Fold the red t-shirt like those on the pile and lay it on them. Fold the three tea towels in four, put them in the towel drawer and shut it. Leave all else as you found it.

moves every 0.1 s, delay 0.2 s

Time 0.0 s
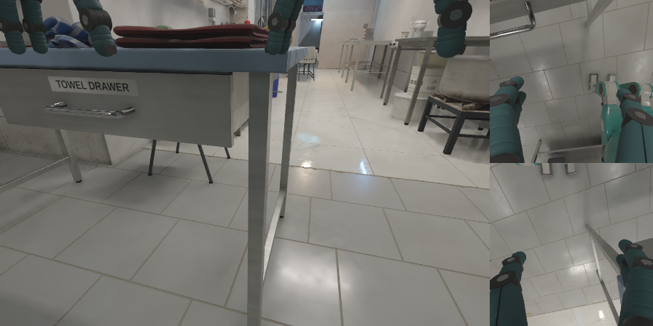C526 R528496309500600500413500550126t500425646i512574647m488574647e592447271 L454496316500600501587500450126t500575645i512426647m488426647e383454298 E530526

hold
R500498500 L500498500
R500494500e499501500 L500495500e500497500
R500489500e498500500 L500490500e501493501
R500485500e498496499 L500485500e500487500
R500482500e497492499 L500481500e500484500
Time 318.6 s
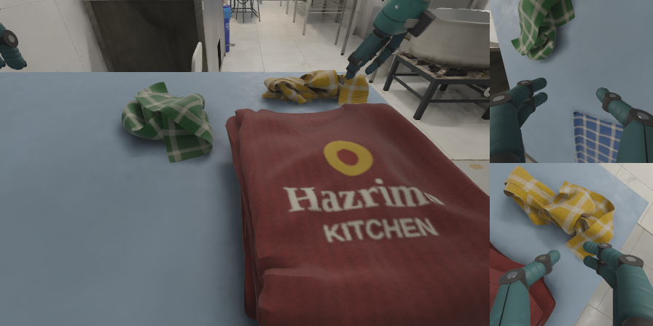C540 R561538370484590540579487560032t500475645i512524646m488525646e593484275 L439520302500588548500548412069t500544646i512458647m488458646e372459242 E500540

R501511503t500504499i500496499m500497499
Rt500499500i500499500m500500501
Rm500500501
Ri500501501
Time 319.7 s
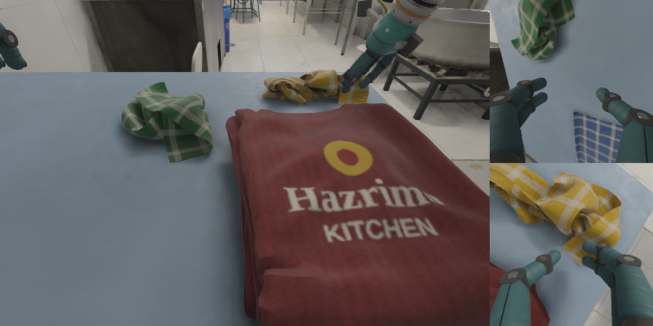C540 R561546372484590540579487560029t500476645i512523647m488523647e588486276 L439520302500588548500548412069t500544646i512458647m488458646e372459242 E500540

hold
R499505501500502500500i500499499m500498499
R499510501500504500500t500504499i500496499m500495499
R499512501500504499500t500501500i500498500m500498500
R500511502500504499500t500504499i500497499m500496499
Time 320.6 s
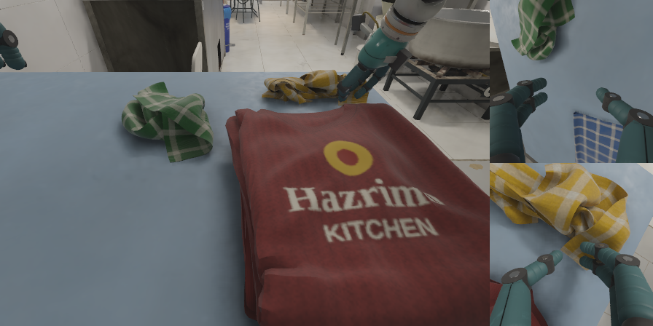C540 R561552373488590541583487554023t500479645i512520646m488519646e584489276 L439520302500588548500548412069t500544646i512458647m488458646e372459242 E500540

R500505500
R500505500
hold
hold
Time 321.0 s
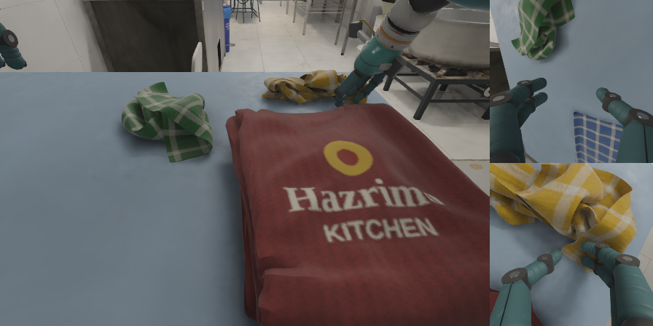C540 R561555373489590541584487552027t500478645i512522647m488521647e583490277 L439520302500588548500548412069t500544646i512458647m488458646e372459242 E500540

hold
Rt500503501i500495500m500495500
Rt500504501i500494500m500494500
Rt500504500i500494499
Rt500505500i500494500m500494500
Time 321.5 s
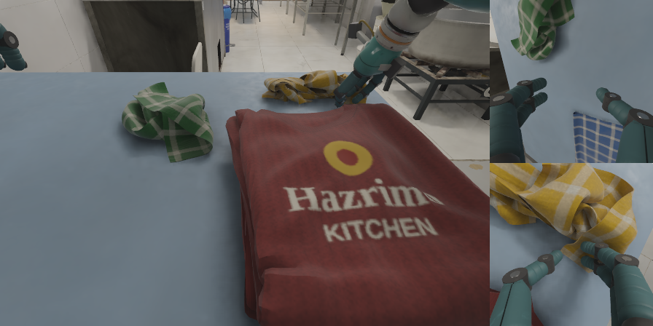C540 R561555373488590541584487552023t500480645i512520647m488520647e582490277 L439520302500588548500548412069t500544646i512458647m488458646e372459242 E500540

Rt500505500i500494500m500494500
Rt500505500i500495500
Rt500505500i500494500m500500499
Rt500505500i500494500m500501500
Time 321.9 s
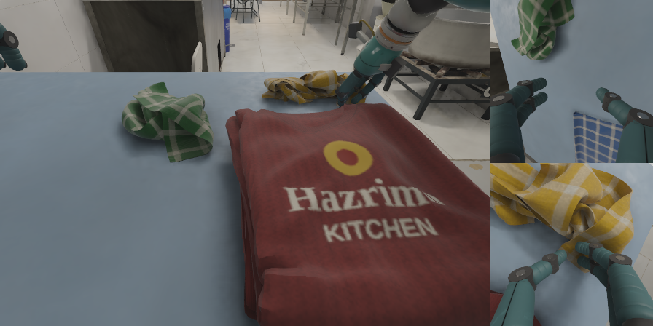C540 R561555373489590542584486552011t500486646i512513647m488515647e582490277 L439520302500588548500548412069t500544646i512458647m488458646e372459242 E500540

Rt500505500i500494500m500501500
Rt500505500i500494500
Rt500505500i500494500
Rt500505500i500495500m500501501
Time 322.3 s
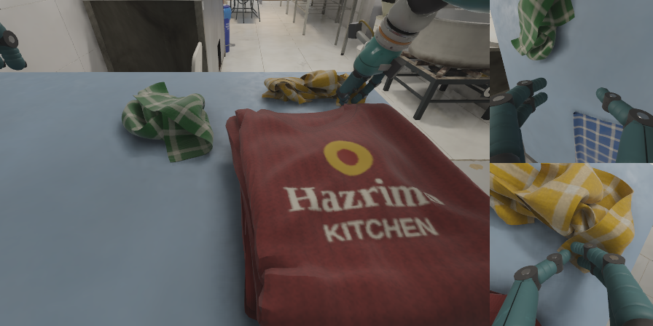C540 R561555373489590542584486552002t500492646i512506647m488516646e582490277 L439520302500588548500548412069t500544646i512458647m488458646e372459242 E500540

Rt500505500i500496499
Rt500510495i500491495m500493498
Rt500518489i500483491m500485495
Rt500524484i500477487m500480492
Ri500478488
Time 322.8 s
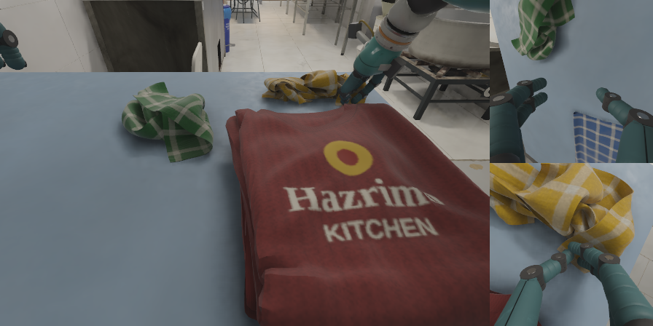C540 R561555373489590542584486552000t500497645i512503647m488513645e582490277 L439520302500588548500548412069t500544646i512458647m488458646e372459242 E500540

Rt500519488
hold
Ri500481489
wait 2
R500499499
R500495499e506495500
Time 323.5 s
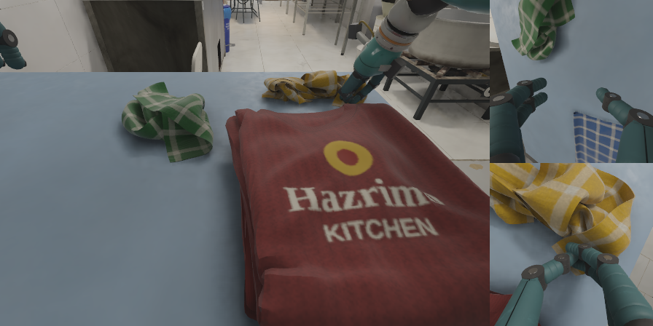C540 R561555373489590542584486552000t500502643i512500646m488506643e582490277 L439520302500588548500548412069t500544646i512458647m488458646e372458242 E500540

R501492500e506494500
R500490500e505495500
R500485499e508494499
R500479498e511491499
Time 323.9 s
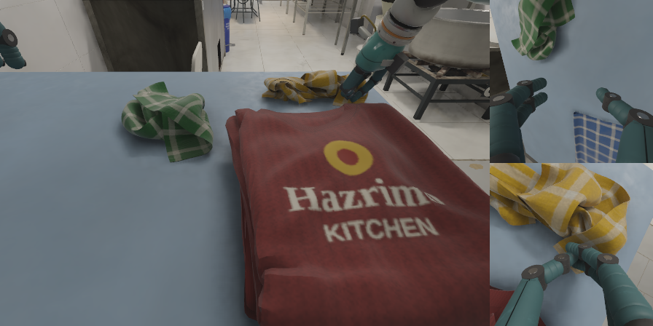C540 R561552373489590542584486552000t500502643i512500646m488506643e584488277 L439520302500588548500548412069t500544646i512458647m488458646e372458242 E500540

R500476498t500514490i500487491m500491496
R501476498t500508494i500492494m500497499
R500477498500500500500t500502498i500497498m500501501
R500477499t500496501i500501500m500506502
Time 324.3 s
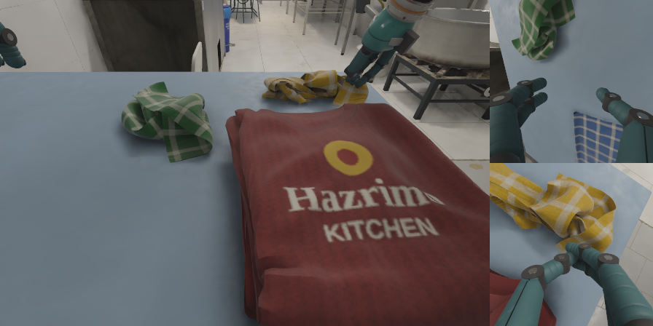C540 R561543372489590541584486552000t500501643i512501646m488506643e588485276 L439520302500588548500548412069t500544646i512458647m488458646e372458242 E500540

R500486499t500496501i500502500m500506502
Ri500501500
Rt500497500i500501500m500502501
hold
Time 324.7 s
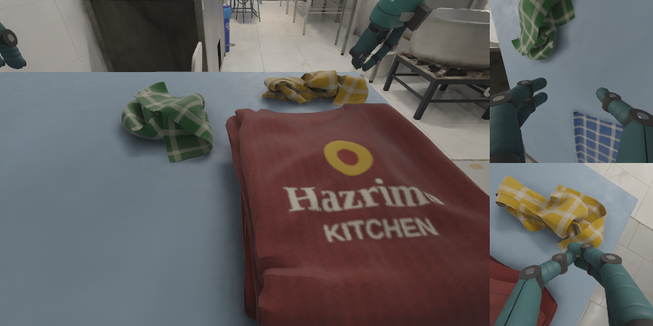C540 R561535372489590542584486552000t500498643i512503646m488512645e591481276 L439520302500588548500548412069t500544646i512458647m488458646e372458242 E500540

hold
Ri500502501
R500502501500501500500t500497501i500503501m500499500
R500506502500503499500t500493501i500506501
R500509502499505499500t500486503i500513502m500501501
R500509502499505499500t500486502i500513501m500502501
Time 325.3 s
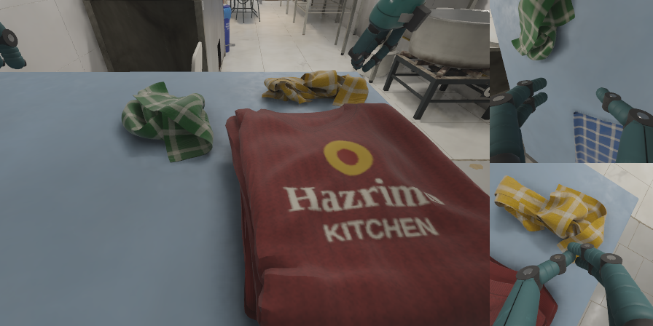C540 R561536372490590542585486551000t500497642i512503646m488512646e591481276 L439520302500588548500548412069t500544646i512458647m488458646e372458242 E500540

R500509503499505499500t500489501i500511500m500505500
R500509503499505499500i500506500m500504500
R501509502499505499500t500495500i500506500m500506500
R500509502499505499500t500497501
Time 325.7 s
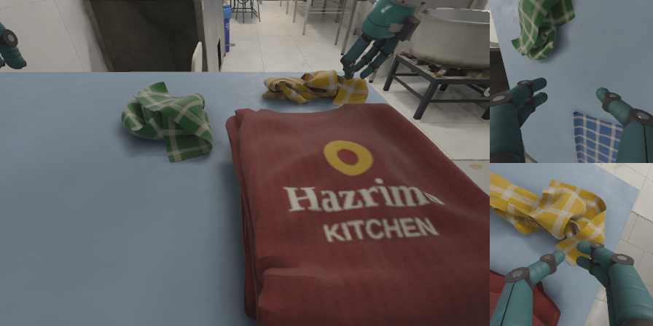C540 R561540373494591541588486545017t500482644i512517647m488515646e587482278 L439520302500588548500548412069t500544646i512458647m488458646e372458242 E500540

R501509503499505499500t500495501i500505500m500506500
R500509503499504499500
R500510502499503500500t500498500
R500511501500502500500
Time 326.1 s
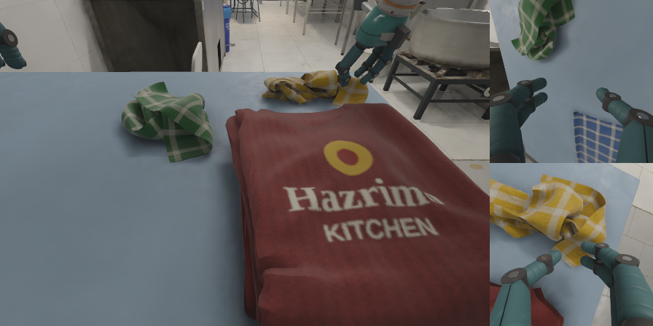C540 R562544374498592540591485538028t500477645i512522647m488521647e583483279 L439520302500588548500548412069t500544646i512458647m488458646e372458242 E500540

R500512501500501500500i500500499
R500513501i500499499
R500512501
R500512500
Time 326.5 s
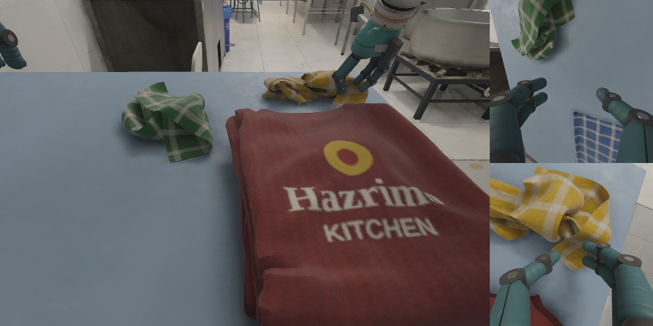C540 R562550375499592539592485536030t500476645i512523647m488523647e577485280 L439520302500588548500548412069t500544646i512458647m488458646e372458242 E500540

R500511500
R500508501
R500505500
R500504500
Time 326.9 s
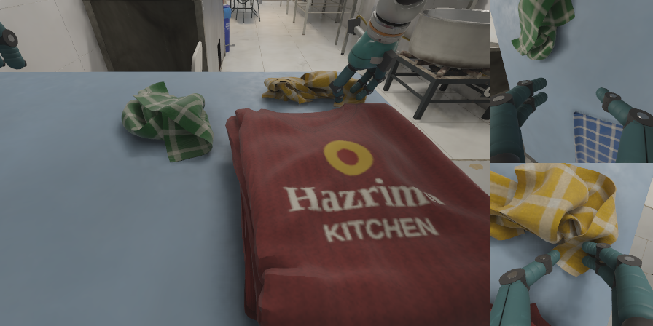C540 R562554375499592539592485536030t500476645i512523646m488523647e574486280 L439520302500588548500548412069t500544646i512458647m488458646e372458242 E500540

R501505500
Rt500500501
hold
hold
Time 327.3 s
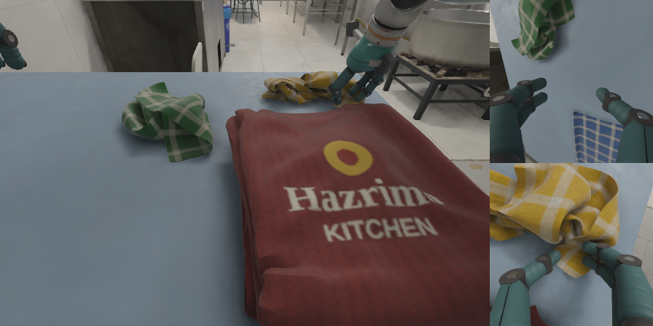C540 R562555375499592539592486536029t500476645i512523646m488523647e573487280 L439520302500588548500548412069t500544646i512458647m488458646e372459242 E500540

hold
Rt500504501i500496500m500495500
hold
Rt500504500i500496500m500495500
Rt500505500i500496500m500495500
Ri500496500m500495500
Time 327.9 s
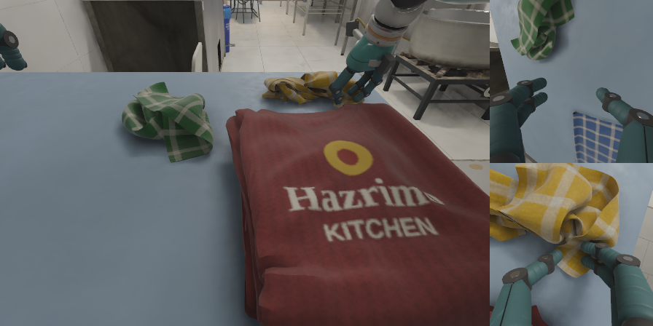C540 R561554375498592539592486536024t500480645i512520646m488520647e573487280 L439520302500588548500548412069t500544646i512458647m488458646e372459242 E500540

Rt500504500i500496500m500495500
Rt500504500i500495500m500495500
Rt500504500i500495500m500495500
Rt500504500i500495500m500495500
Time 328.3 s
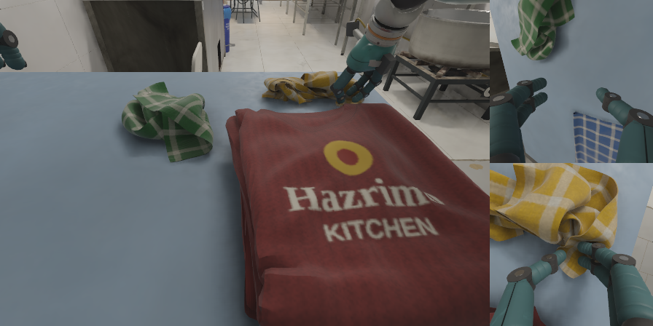C540 R562555375499592540592485536015t500484645i512516646m488516647e573486280 L439520302500588548500548412069t500544646i512458647m488458646e372459242 E500540

Rt500504500i500495500m500501500
R499504499t500504500i500495500m500501500
Rt500504500i500495500
Rt500504500i500495500
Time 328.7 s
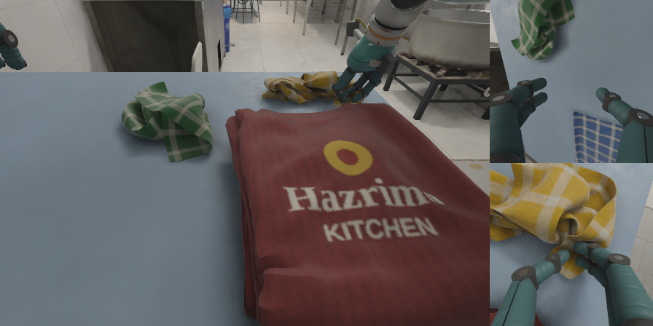C540 R562555376500592540592485536006t500489645i512511647m488513646e573486280 L439520302500588548500548412069t500544646i512458647m488458646e372459242 E500540

Rt500504501i500495500m500501501
Rt500504500i500494499
Rt500505500i500494500
Rt500509495i500492496m500493498
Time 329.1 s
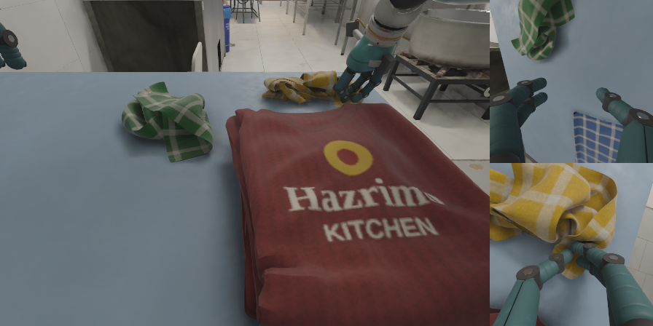C540 R562555376500592540592485536000t500494646i512506647m488514646e573486280 L439520302500588548500548412069t500544646i512458647m488458646e372458242 E500540

Rt500518490i500486493m500485495
Rt500524484i500480488m500479491
Rt500521486m500484493
hold
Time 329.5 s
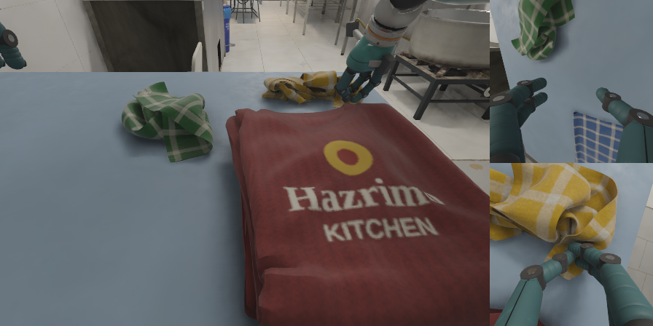C540 R562555375500592540592485536000t500499644i512503647m488510645e573486280 L439520302500588548500548412069t500544646i512458647m488458646e372458242 E500540

Rt500518488m500488495
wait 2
R500500499t500515490i500484491m500489495
R499497499t500505496i500493496m500495499
R499495500t500490502i500506500m500503502
R500494500t500488503i500508501m500503503
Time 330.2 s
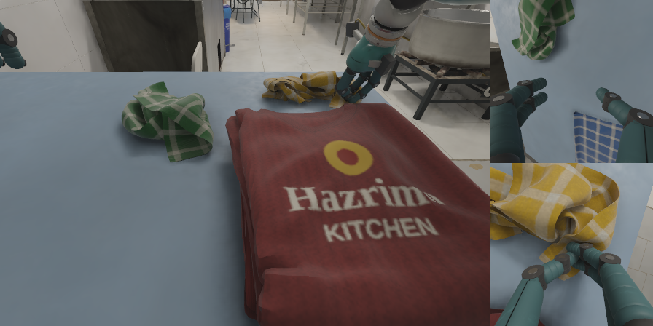C540 R562555375499592539592485536000t500502643i512502646m488506644e574487280 L439520302500588548500548412069t500544646i512458647m488458646e372458242 E500540

R500494500t500486502i500511501m500507502
R499495499t500492502i500506501m500504501
R498497499499501501500t500492500i500508500m500507500
R498500498498501502500t500496500i500504500m500504500
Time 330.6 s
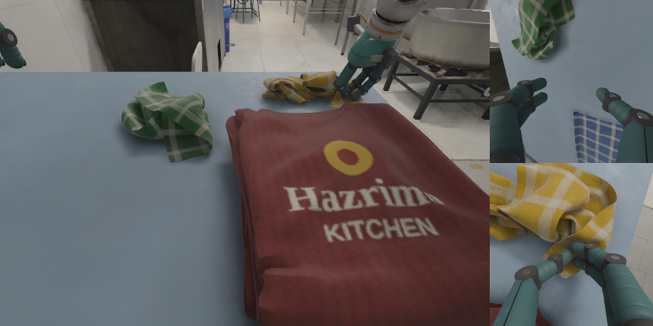C540 R562552375499592539592485536002t500490645i512509646m488509646e575486280 L439520302500588548500548412069t500544646i512458647m488458646e372458242 E500540

R498501498498501502500t500494500i500506500m500506500
R498501498498501502500
R497501499498502503500t500495500i500505500m500505500
R498501499498502503500i500504500m500504500
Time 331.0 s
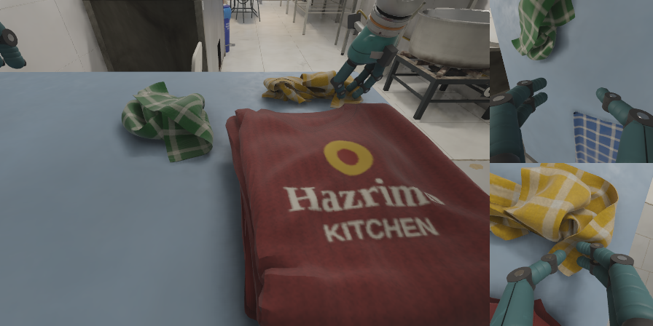C540 R561551375498593537593488535015t500483645i512515647m488516646e575485280 L439520302500588548500548412069t500544646i512458647m488458646e372458242 E500540

R499501498498501502500t500496500i500505500m500505500
R499501498498501502500
R498504499
R499506500
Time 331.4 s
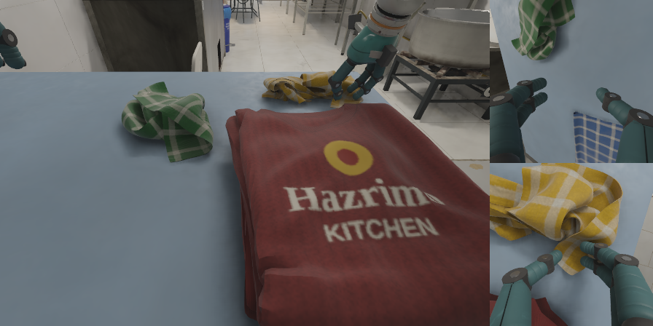C540 R560552374495594535594493533026t500478645i512521647m488521646e573485280 L439520302500588548500548412069t500544646i512458647m488458646e372458242 E500540

R500508500
R501507500
R500507499
R500506499
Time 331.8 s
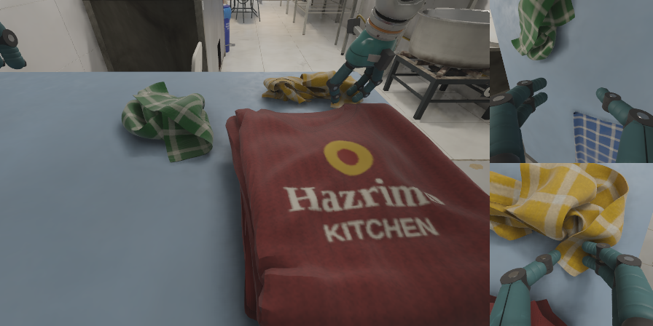C540 R559554374494594534594494533030t500476645i512523647m488523646e570485281 L439520302500588548500548412069t500544646i512458647m488458646e372458242 E500540

R500508499m500500501
R500509499
Re491500501
hold
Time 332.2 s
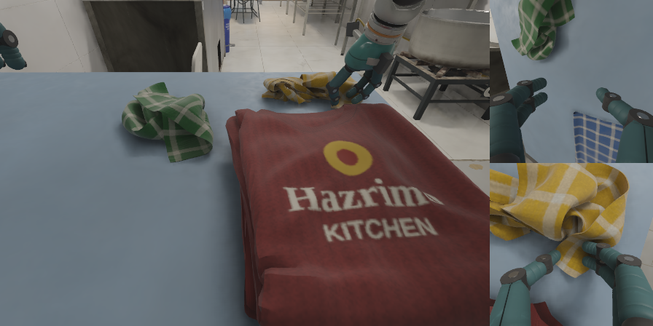C540 R560555374495594535594493533029t500476645i512523647m488523645e567484281 L439520302500588548500548412069t500544646i512458647m488458646e372459242 E500540

Rm500501502
Rt500499500
Rm500501503
R500508499500500499500
